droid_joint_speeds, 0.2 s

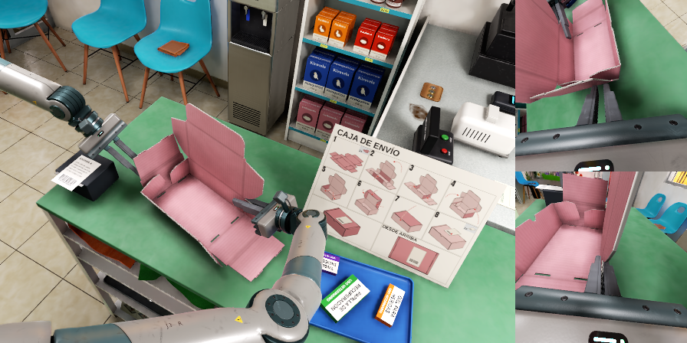R joints 63 31 -87 54 -29 60 -103, 700 -92 39, -3 91 -42, 100 3 -1, 3. L joints 73 59 -99 118 -109 32 -33, 561 162 84, 29 -60 -74, -94 -2 -35, 12. Torso joints 839. Base. Camera 236 -523 888, 52 41 -75, 67 -74 6

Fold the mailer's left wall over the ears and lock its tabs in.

[0.00, -0.01, 0.00, -0.03, 0.01, 0.02, -0.01, 1.00, -0.16, -0.16, 0.15, 0.20, -0.55, 0.25, 0.58, 0.70, 0.000, 0.000, 0.000, 0.00]
